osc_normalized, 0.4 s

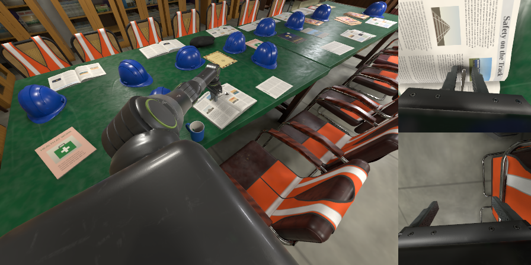R 505 -391 101, 0 0 -100, 0 100 0, 110. L 586 601 54, 16 0 -99, 0 100 0, 28. Camera 97 61 666, 33 48 -81, 83 -56 0

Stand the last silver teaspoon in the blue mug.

[0.000, 0.000, 0.000, 0.000, 0.000, 0.000, -1.00, -0.002, -0.002, -0.001, 0.011, -0.005, 0.000, 0.99]
